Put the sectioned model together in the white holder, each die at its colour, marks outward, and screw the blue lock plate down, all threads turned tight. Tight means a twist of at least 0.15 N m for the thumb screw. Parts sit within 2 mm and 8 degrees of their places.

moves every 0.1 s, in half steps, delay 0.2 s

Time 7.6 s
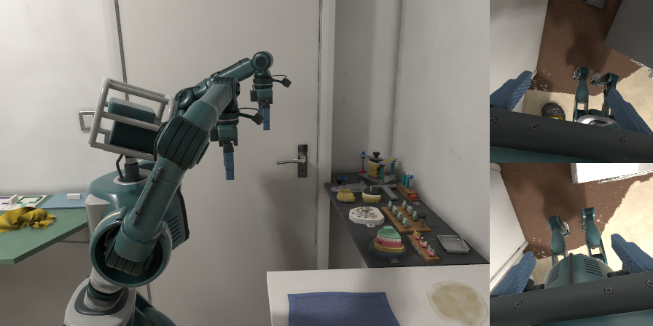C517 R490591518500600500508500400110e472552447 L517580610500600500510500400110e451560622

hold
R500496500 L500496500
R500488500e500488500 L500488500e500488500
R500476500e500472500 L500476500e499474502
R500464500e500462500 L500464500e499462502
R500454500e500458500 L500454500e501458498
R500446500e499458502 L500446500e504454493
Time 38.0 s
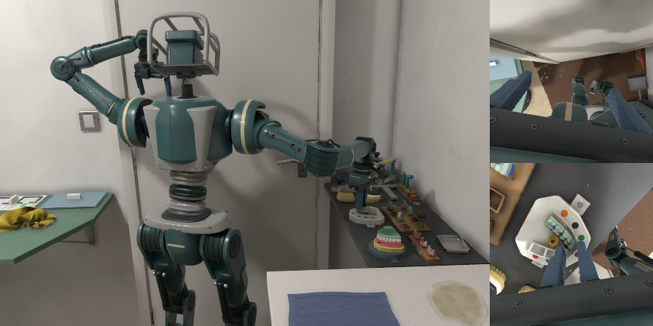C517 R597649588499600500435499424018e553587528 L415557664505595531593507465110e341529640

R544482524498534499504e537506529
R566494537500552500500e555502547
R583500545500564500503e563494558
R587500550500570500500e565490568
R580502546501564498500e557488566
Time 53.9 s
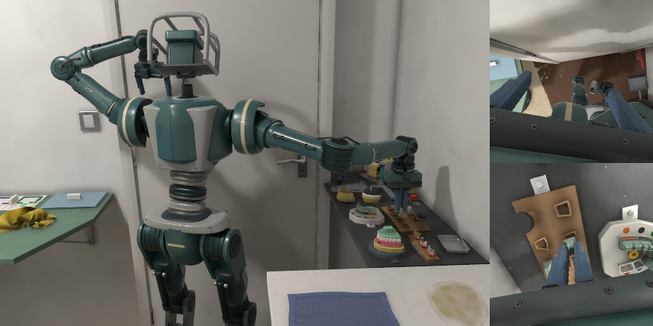C517 R628647580500600500400500500009e565588539 L415557664505595531593507465110e341529640

R472478520500538500500
R457492528499560502500e489506490
R444498537499576502500e487510489
R439500542500586500500e486512488
R437500542502588501500e490510493
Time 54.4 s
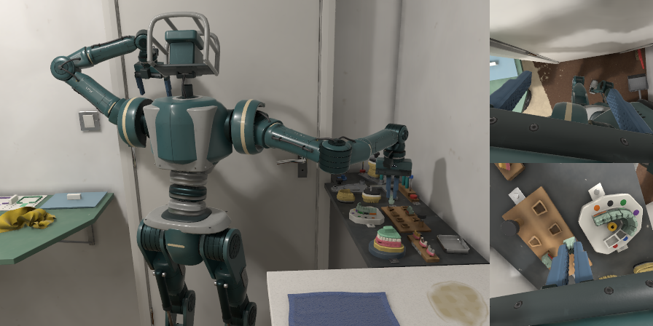C517 R620639586500600499408500538009e563588537 L415557664505595531593507465110e341529640

R442500541502582501500e495510497
R450502533502572501500e495510497
R463512524502554501500e496506498
R475522514499534502500e498506499
R488534507499516502500
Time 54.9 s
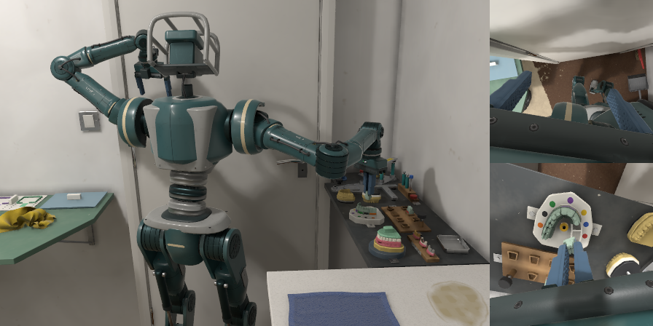C517 R605640596500600500457500590009e561590536 L415557664505595531593507465110e341529640

R496538503
R499524497
hold
R500500500
hold
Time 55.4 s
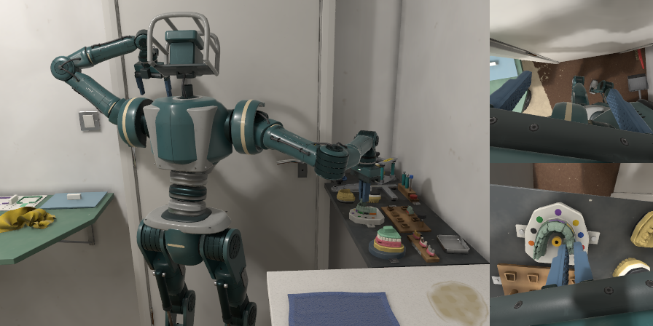C517 R602647597500600500467500594009e560591535 L415557664505595531593507465110e341529640

hold
R500506500
R500512500
R500510500
R500504500
R500504500
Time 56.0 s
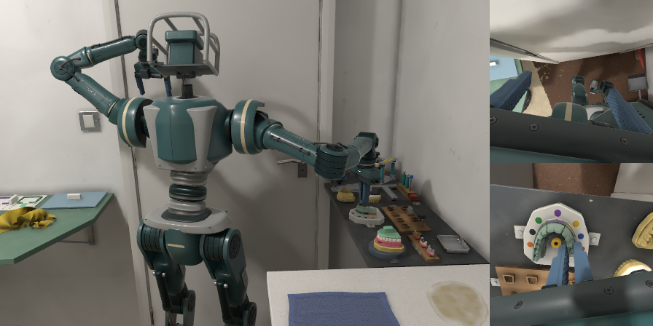C517 R602649597499600500467500594009e560591535 L415557664505595531593507465110e341529640

R500508500
R500508500
R498508499
hold
hold
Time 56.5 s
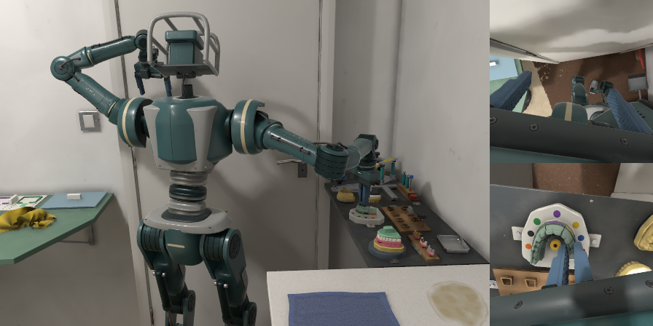C517 R602650597500600500467500594009e561591535 L415557664505595531593507465110e341529640

R500502500
hold
R500502500500500500510
R500502500500500500509
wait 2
R500496500
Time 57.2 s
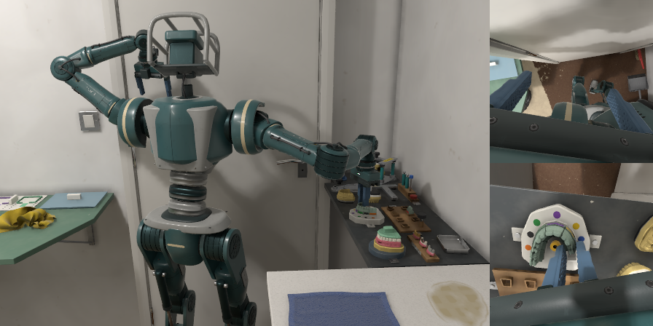C517 R602651597500600500467500594019e560591535 L415557664505595531593507465110e341529640

R503482499e496508498
R505468498500496500500
R516468499500484500500
R530474497500470500503
R552486494500452500500
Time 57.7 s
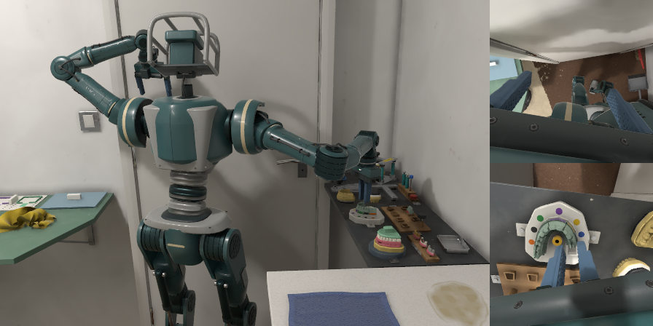C517 R603646597500600500464500593018e560592535 L414557664505595531593507465110e341529640

R571496491500436500500e526490524
R583500490500426500500e534490535
R588500490500420500503e533488536
R589500490501416498500
R588500490501420498500
